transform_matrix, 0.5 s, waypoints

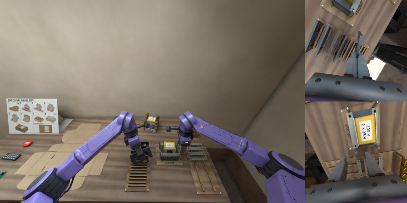R 475 -240 997, 1 1 -100, 99 -17 1, 47. L 470 4 1017, -23 -23 -95, -96 -14 26, 6. Base. Camera 138 -15 1564, 82 -13 -56, -16 -99 0
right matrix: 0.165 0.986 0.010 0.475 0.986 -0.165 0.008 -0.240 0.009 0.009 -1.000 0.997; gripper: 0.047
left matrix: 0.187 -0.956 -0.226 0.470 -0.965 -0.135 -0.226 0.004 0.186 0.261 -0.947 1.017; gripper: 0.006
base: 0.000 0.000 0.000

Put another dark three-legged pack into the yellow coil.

right matrix: 0.163 0.986 0.031 0.484 0.974 -0.166 0.155 -0.176 0.158 0.005 -0.987 1.031
left matrix: 0.714 -0.606 -0.351 0.480 -0.657 -0.405 -0.636 -0.020 0.243 0.685 -0.687 1.021; gripper: 0.000
